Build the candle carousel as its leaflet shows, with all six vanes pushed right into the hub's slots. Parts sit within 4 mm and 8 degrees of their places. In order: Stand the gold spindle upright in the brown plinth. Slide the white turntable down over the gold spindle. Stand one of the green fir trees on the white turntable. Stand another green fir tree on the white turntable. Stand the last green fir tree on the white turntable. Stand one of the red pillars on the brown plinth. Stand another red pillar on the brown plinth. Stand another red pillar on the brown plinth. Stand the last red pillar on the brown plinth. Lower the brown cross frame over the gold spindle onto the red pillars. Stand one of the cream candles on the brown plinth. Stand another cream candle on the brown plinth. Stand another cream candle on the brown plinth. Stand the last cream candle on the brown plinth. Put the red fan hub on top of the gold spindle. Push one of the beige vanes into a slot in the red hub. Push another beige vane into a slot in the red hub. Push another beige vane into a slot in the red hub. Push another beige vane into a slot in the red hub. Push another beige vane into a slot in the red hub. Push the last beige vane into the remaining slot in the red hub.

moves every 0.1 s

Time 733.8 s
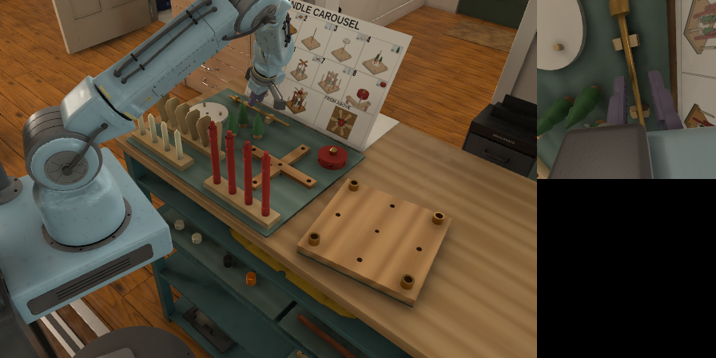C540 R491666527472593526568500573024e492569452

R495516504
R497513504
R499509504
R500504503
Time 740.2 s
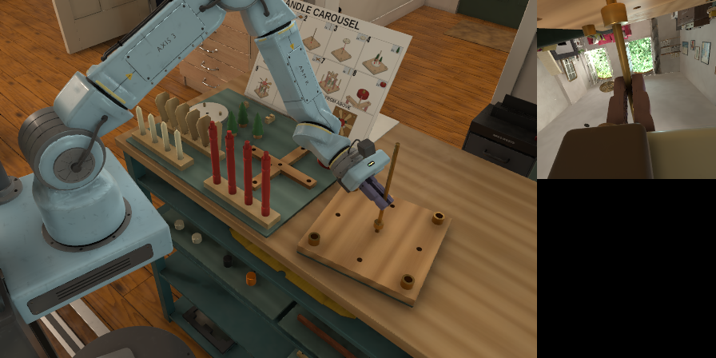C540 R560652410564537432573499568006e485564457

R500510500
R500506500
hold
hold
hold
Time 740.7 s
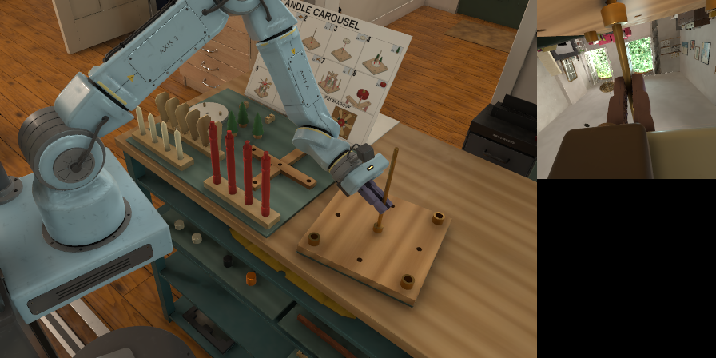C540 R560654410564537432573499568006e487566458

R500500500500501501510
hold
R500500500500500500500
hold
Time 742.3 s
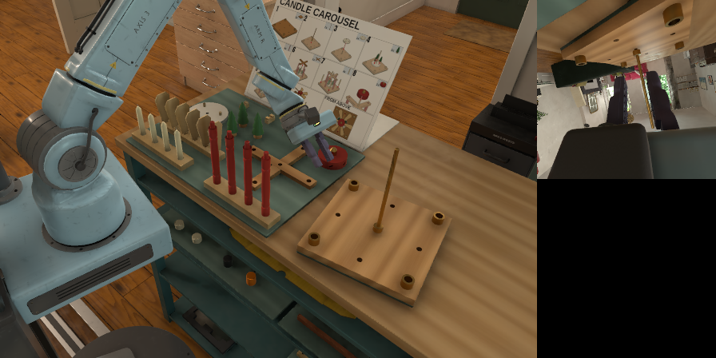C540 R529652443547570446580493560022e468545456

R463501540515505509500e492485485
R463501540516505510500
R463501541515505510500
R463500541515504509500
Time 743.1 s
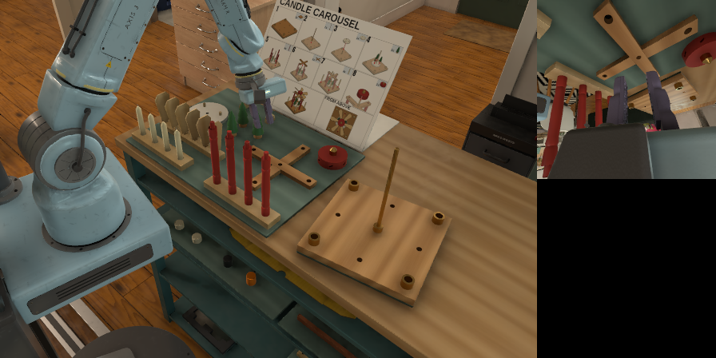C540 R496652479519596479589492545022e461537449

R464501543515504509500
R465503544516504509500
R466506544516505510500
R468511545516505510500
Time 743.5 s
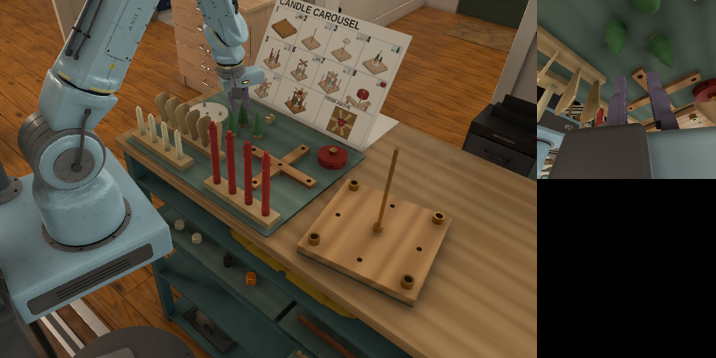C540 R482653496507600498592494539022e462538450

R470515545515505509500
R475520542514504508500
R482523535512503507500
R489521524508503505500
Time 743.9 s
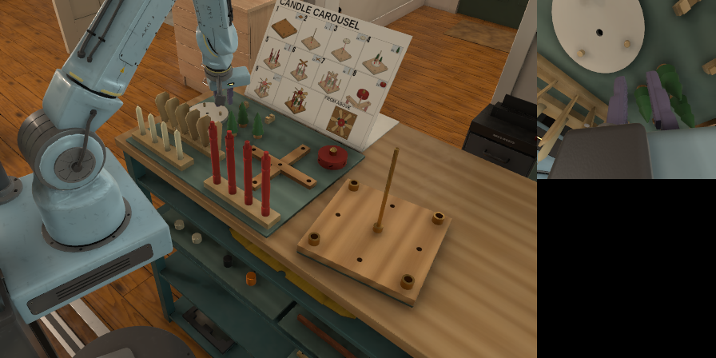C540 R469661516494598521595499532022e468546457

R495515513505502503500
R498507505
hold
hold
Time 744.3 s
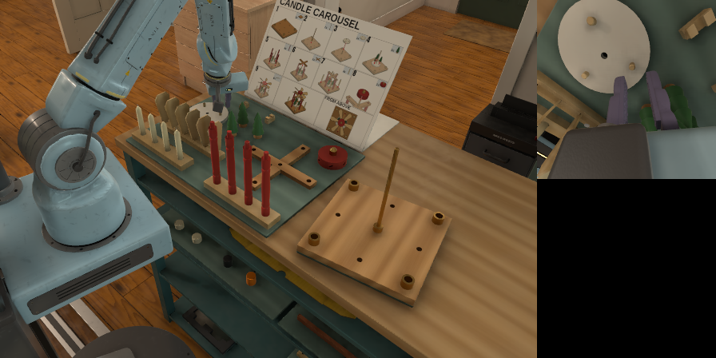C540 R468665519492596525595500531022e470549459

R500509502
R500517504
R500516506
R501512504
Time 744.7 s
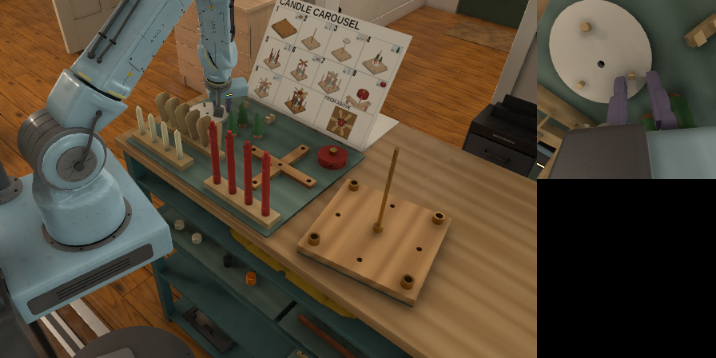C540 R468669521492596525595500531022e470553463

R502507502
hold
hold
R500500500500500500478
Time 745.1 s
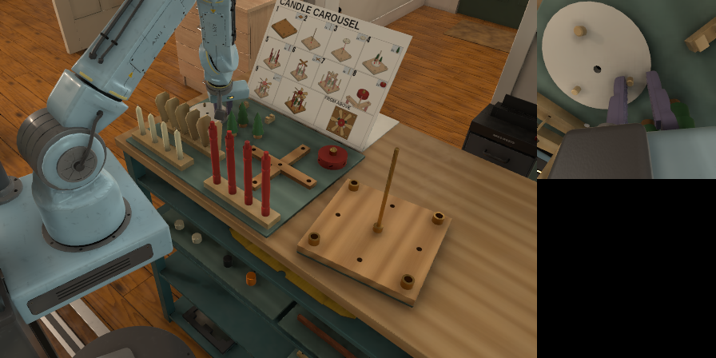C540 R468672521492596525595500530022e471554464

hold
hold
hold
hold
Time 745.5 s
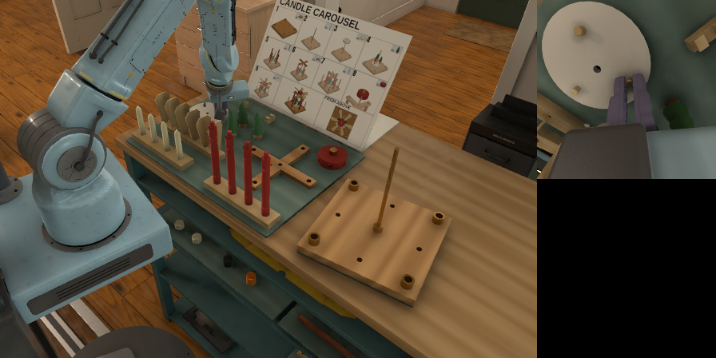C540 R468672521492596525595500530007e471554464

hold
R500499500
R500494500
R500489500
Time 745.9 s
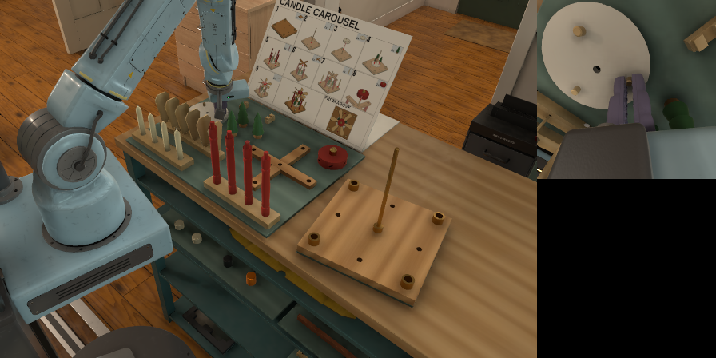C540 R468671521492596525595500530007e471553464

R500485500
R500483500
R500485500
R500490500
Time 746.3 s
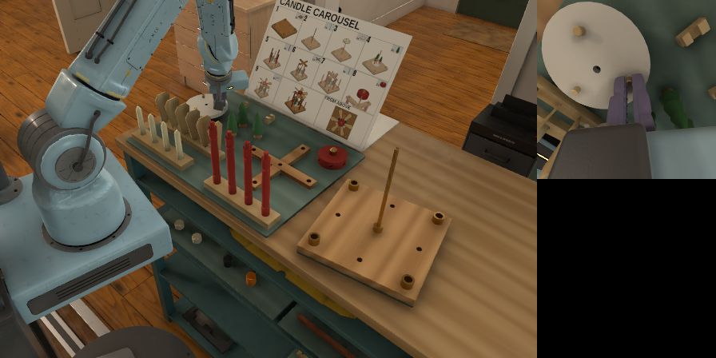C540 R468664521492596525595500531007e470550460

hold
hold
hold
R504492496500501500500
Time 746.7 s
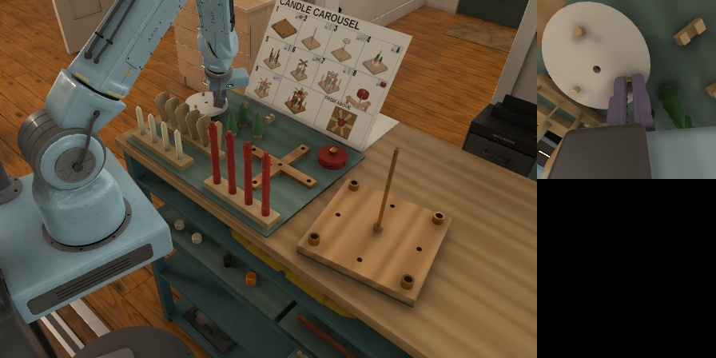C540 R468663521492597525595500530007e469549459

R508483491
R514475483500502500500
R519470476500504501500
R523471470500505501500
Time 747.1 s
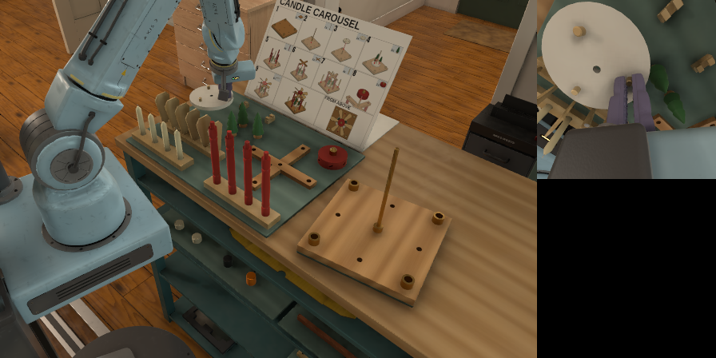C540 R474653514493596525596500527007e470542448

R526473464500506500500
R526479461500507500500
R528482460500508500500
R529485460500509500500
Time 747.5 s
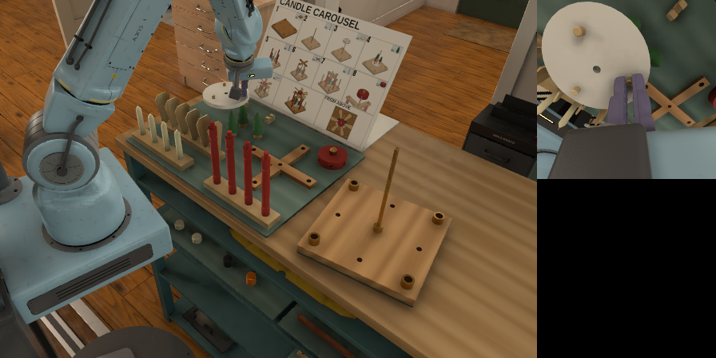C540 R486643498496596526599500516007e469535431

R530486460500510501500
R531484461500509501500
R533483462500508500500
R532482464500507500500
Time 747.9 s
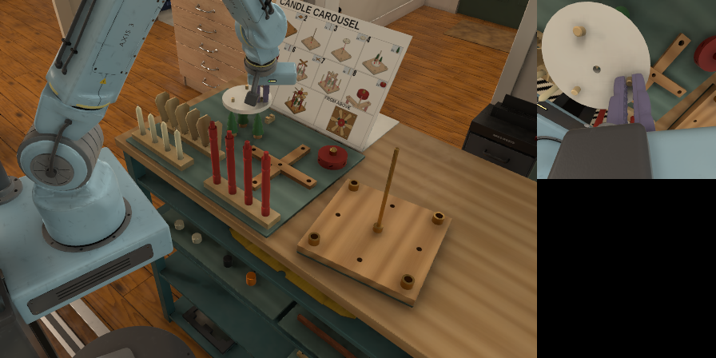C540 R498637482498596527600500504007e468531416

R532482463499506500500
R532482464500505500500
R532481464500504500500
R533481463500503500500
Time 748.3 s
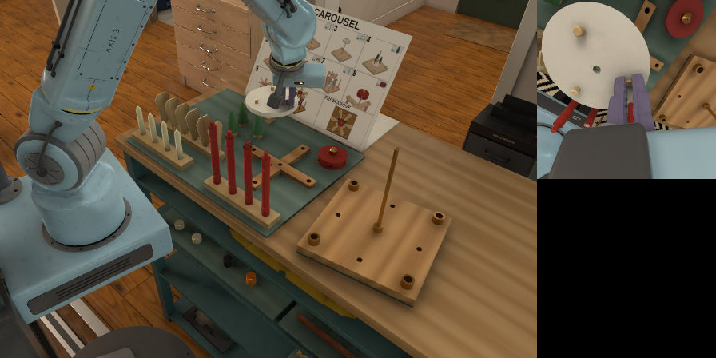C540 R513628464501596526600500495007e466530405

R532482463500503500500
R531483463
R531483462500502500500
R530484462
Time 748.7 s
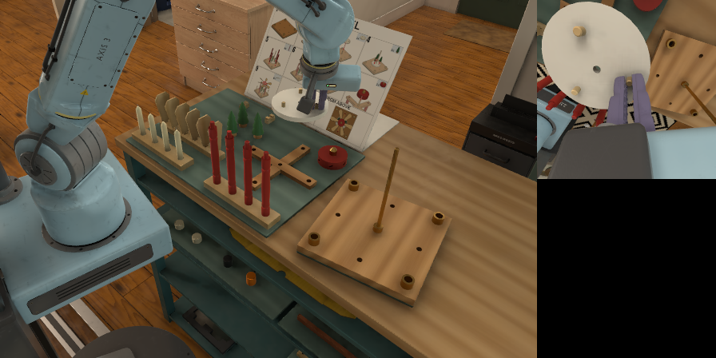C540 R527620447502596526600500491007e466531396

R530485461e506507480
R530486460e508509480
R530487459500501500500e509509482
R526489463e508509485
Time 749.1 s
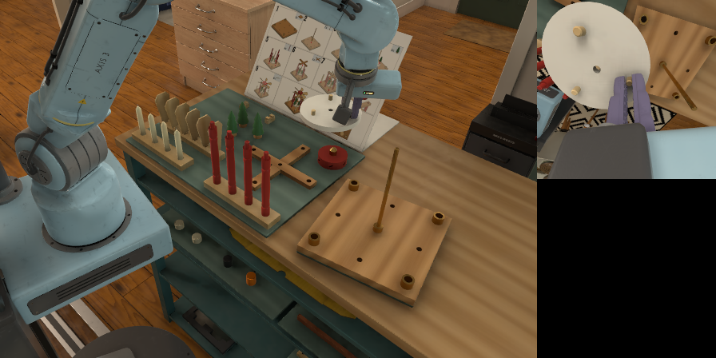C540 R540613429502596526600500490007e468534388

R522491467e508509486
R515494477
R509496486
R504499494
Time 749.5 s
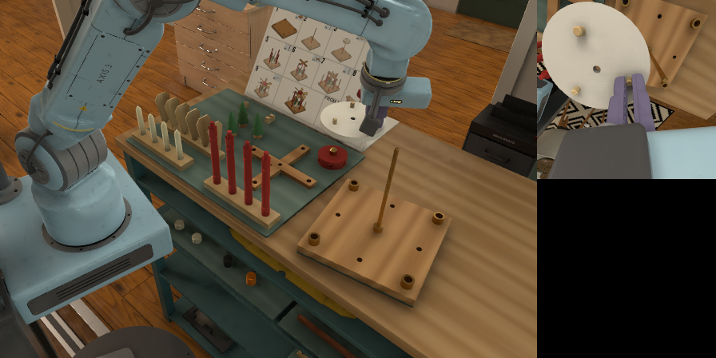C540 R547610419503596526599500490007e471537384

R501500498
hold
hold
R506501496
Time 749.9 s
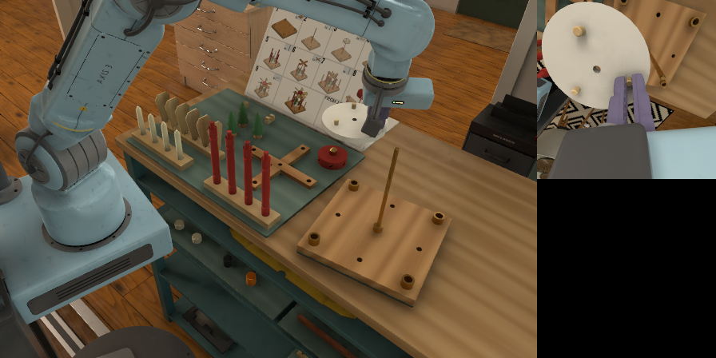C540 R548610418503596526599500490007e471537384

R514501491
R523502486
R529503483
R530504482
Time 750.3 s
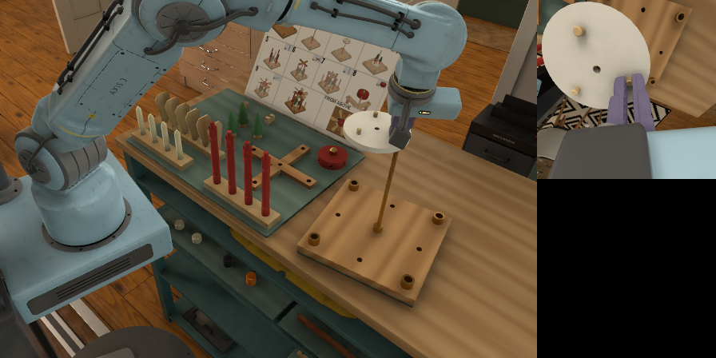C540 R557611412503596526599500490007e478543382

R527504483
R518505488
R510507494
R504507498
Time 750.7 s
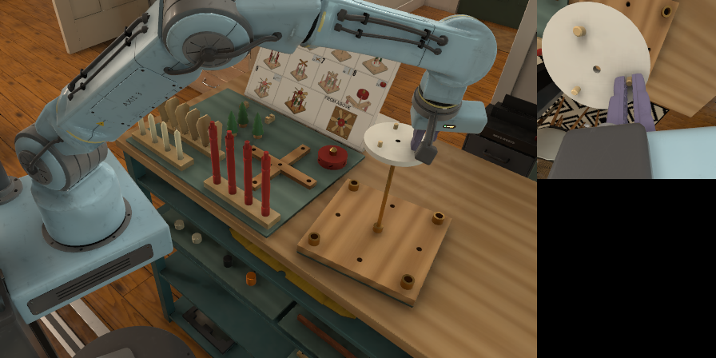C540 R565614407503596526599500490007e485550380

R501506499
R500506500
R500506500
hold
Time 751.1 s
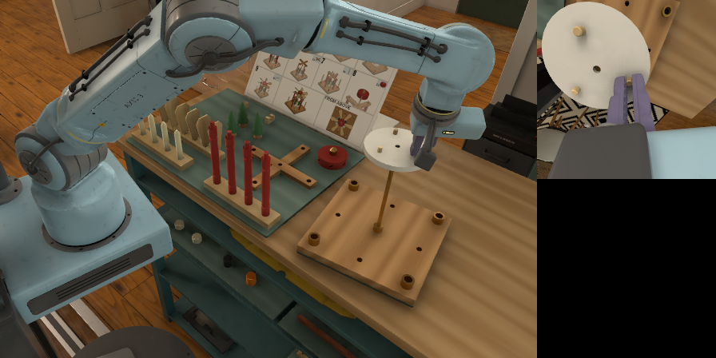C540 R566617406503596526599500490007e485551380

hold
hold
hold
R500510500
R500522500
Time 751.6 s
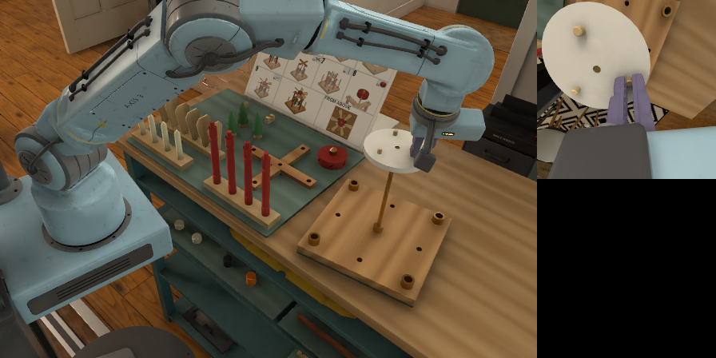C540 R566617406503596526599500490007e486551380

R500533500
R500540500
R500544500
R500543500
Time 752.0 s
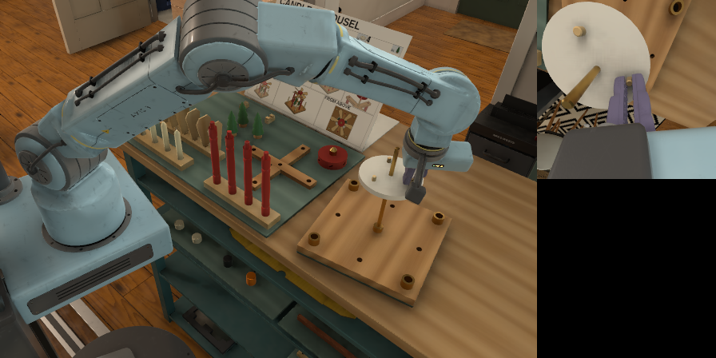C540 R566632406503596526599500490007e490557378

R499544500
R499543500e513521492
R500541500
R500536499
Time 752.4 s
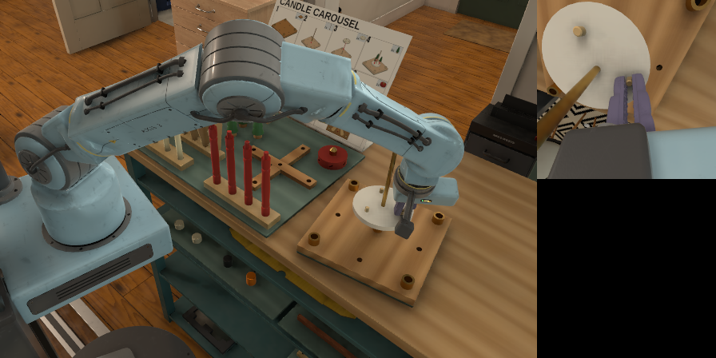C540 R566654406503596526599500490007e495566375

R500524500
R500514500
R500510500
R500508500
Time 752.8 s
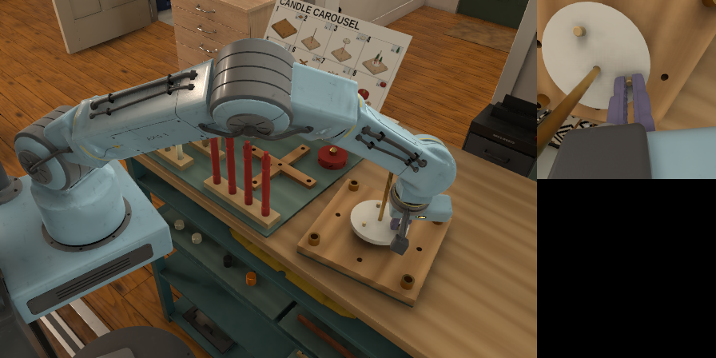C540 R566663406503596526599500490007e498570374

R500504500
hold
hold
R500501500500499500510
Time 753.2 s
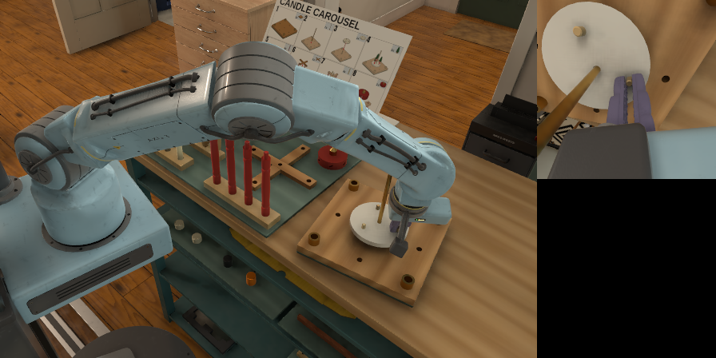C540 R566664406503596526599500490007e498571374

hold
hold
hold
R499494499
